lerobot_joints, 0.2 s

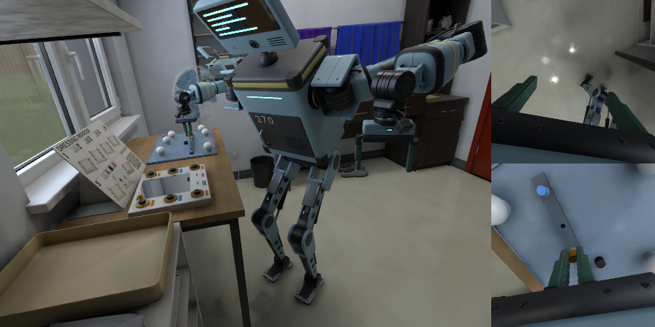R joints 121 134 -97 125 -96 85 -52, 153 -595 91, -2 -2 -100, 67 -74 1, 12. L joints 82 124 -56 141 -76 76 -134, 237 460 171, -1 1 -100, 41 -91 -1, 110. Torso joints 363. Base. Camera 927 646 474, -64 -66 -39, -69 72 -9
{"right_j1.pos": 120.6, "right_j2.pos": 134.5, "right_j3.pos": -96.9, "right_j4.pos": 124.8, "right_j5.pos": -95.6, "right_j6.pos": 85.4, "right_j7.pos": -51.5, "right_grip.pos": 11, "left_j1.pos": 82.2, "left_j2.pos": 124.3, "left_j3.pos": -55.6, "left_j4.pos": 141.2, "left_j5.pos": -75.9, "left_j6.pos": 75.9, "left_j7.pos": -134.3, "left_grip.pos": 100, "t1.pos": 363.5, "forward.pos": 0.0, "left.pos": 0.0, "turn_left.pos": 0.0}

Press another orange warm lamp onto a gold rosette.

{"right_j1.pos": 120.4, "right_j2.pos": 128.5, "right_j3.pos": -95.2, "right_j4.pos": 129.8, "right_j5.pos": -94.6, "right_j6.pos": 87.3, "right_j7.pos": -41.2, "right_grip.pos": 0, "left_j1.pos": 81.9, "left_j2.pos": 124.1, "left_j3.pos": -56.0, "left_j4.pos": 141.3, "left_j5.pos": -76.4, "left_j6.pos": 75.7, "left_j7.pos": -134.1, "left_grip.pos": 100, "t1.pos": 366.1, "forward.pos": 0.0, "left.pos": 0.0, "turn_left.pos": 0.0}
